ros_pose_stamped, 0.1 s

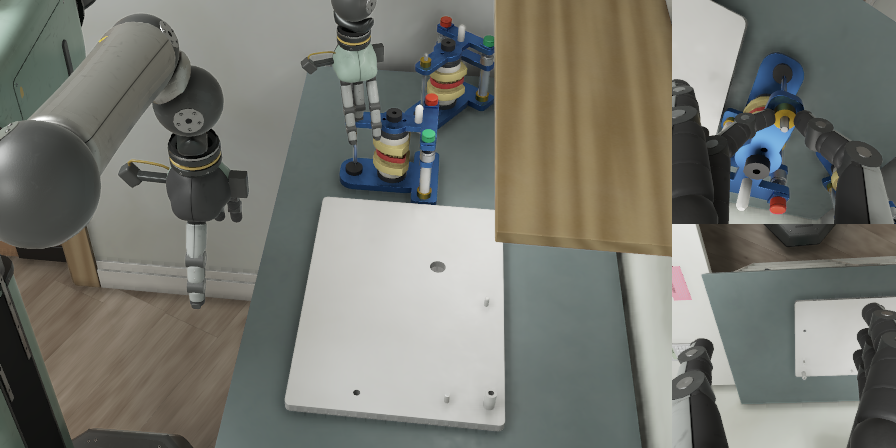R 351 -134 379, 0 0 -100, 0 100 0, 126, tips 0 -75 145, 23 74 147, 0 74 147, -23 74 147. L 494 453 169, 1 1 -100, -31 95 1, 15, tips 0 18 144, 23 -84 143, 0 -15 146, -23 -79 145. Base. Camera 585 -939 1223, -6 72 -70, 100 9 0
right_pose: {position: {x: 0.3508, y: -0.1335, z: 0.3787}, orientation: {x: 0.000, y: -1.000, z: 0.000, w: 0.001}}
right_gripper: {position: 0.1261}
right_thumb: {thumb_x: 0.0000, thumb_y: -0.0753, thumb_z: 0.1451}
right_index: {index_x: 0.0230, index_y: 0.0736, index_z: 0.1467}
right_middle: {middle_x: 0.0000, middle_y: 0.0736, middle_z: 0.1467}
right_ring: {ring_x: -0.0230, ring_y: 0.0736, ring_z: 0.1467}
left_pose: {position: {x: 0.4937, y: 0.4534, z: 0.1686}, orientation: {x: -0.158, y: 0.987, z: 0.005, w: 0.007}}
left_gripper: {position: 0.0149}
left_thumb: {thumb_x: 0.0000, thumb_y: 0.0181, thumb_z: 0.1445}
left_index: {index_x: 0.0230, index_y: -0.0841, index_z: 0.1431}
left_middle: {middle_x: 0.0000, middle_y: -0.0145, middle_z: 0.1462}
left_ring: {ring_x: -0.0230, ring_y: -0.0786, ring_z: 0.1447}
base: {forward: 0.0000, left: 0.0000, turn_left: 0.000}

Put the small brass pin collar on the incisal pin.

right_pose: {position: {x: 0.3505, y: -0.1334, z: 0.3787}, orientation: {x: 0.000, y: -1.000, z: 0.001, w: 0.001}}
left_pose: {position: {x: 0.4938, y: 0.4535, z: 0.1684}, orientation: {x: -0.158, y: 0.987, z: 0.006, w: 0.006}}
left_gripper: {position: 0.0007}
left_thumb: {thumb_x: 0.0000, thumb_y: 0.0146, thumb_z: 0.1435}
left_index: {index_x: 0.0230, index_y: -0.0856, index_z: 0.1426}
left_middle: {middle_x: 0.0000, middle_y: -0.0100, middle_z: 0.1447}
left_ring: {ring_x: -0.0230, ring_y: -0.0787, ring_z: 0.1446}
base: {forward: 0.0000, left: 0.0001, turn_left: 0.000}
